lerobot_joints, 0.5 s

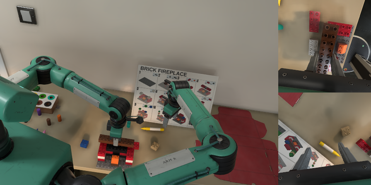R joints 106 51 -115 89 -79 79 -37, 641 -362 129, -1 0 -100, -95 32 1, 70. L joints 89 -5 -94 93 89 -86 23, 442 -174 101, 0 0 -100, -96 -27 0, 30. Torso joints 565. Base. Camera -157 -418 1012, 70 20 -68, 37 -92 11
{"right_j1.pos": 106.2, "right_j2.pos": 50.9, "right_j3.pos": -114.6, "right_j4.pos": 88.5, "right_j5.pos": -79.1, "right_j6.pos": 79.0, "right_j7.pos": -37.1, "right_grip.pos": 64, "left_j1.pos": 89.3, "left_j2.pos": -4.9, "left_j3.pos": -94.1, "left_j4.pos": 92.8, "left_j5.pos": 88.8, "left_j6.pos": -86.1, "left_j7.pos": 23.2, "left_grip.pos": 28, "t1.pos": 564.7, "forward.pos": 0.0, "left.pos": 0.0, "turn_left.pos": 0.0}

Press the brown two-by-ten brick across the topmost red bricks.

{"right_j1.pos": 106.1, "right_j2.pos": 50.8, "right_j3.pos": -114.7, "right_j4.pos": 88.5, "right_j5.pos": -79.2, "right_j6.pos": 78.9, "right_j7.pos": -37.1, "right_grip.pos": 64, "left_j1.pos": 88.6, "left_j2.pos": -8.2, "left_j3.pos": -94.2, "left_j4.pos": 94.8, "left_j5.pos": 88.2, "left_j6.pos": -86.3, "left_j7.pos": 29.7, "left_grip.pos": 19, "t1.pos": 564.7, "forward.pos": 0.2, "left.pos": 0.1, "turn_left.pos": 0.0}
